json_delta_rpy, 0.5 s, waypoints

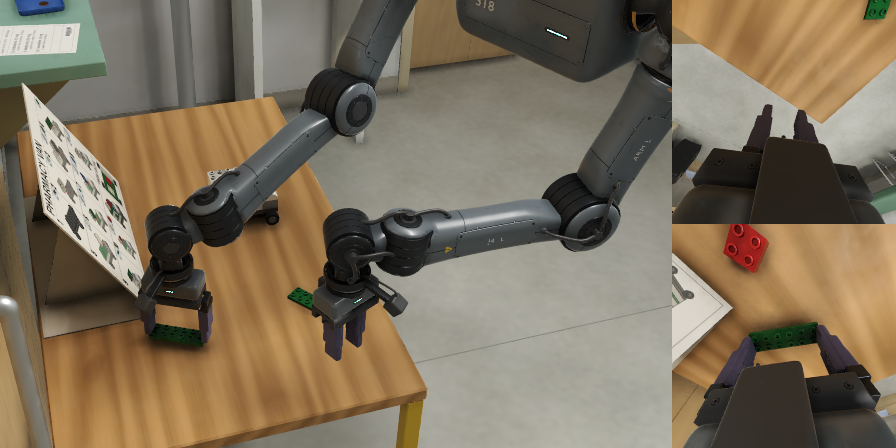R 573 -270 32, 0 0 -100, -58 82 0, 88. L 456 9 124, 0 0 -100, -100 2 0, 33. Base. Camera 1219 728 1183, -56 -55 -62, -72 70 3

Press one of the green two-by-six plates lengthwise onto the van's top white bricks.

{"right": {"position": {"x": -141.9, "y": -93.7, "z": 65.5}, "rotation": {"roll": 0.6, "pitch": 0.0, "yaw": 13.5}, "grip": 0.80}, "left": {"position": {"x": -0.4, "y": -0.1, "z": -0.1}}, "base": {"forward": 0.0, "left": -0.1, "turn_left": 0.0}}
